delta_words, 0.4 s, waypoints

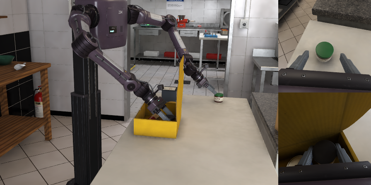R 160 553 1502, 70 65 -30, -40 0 -92, 57. L 490 553 2052, 76 64 -5, -7 0 -100, 84. Base. Camera 627, 0 27 96, 100 -1 0

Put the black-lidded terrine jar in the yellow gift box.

R down 30 close 10 L right 40 down 33 near 4 tipaway 0 B500500500
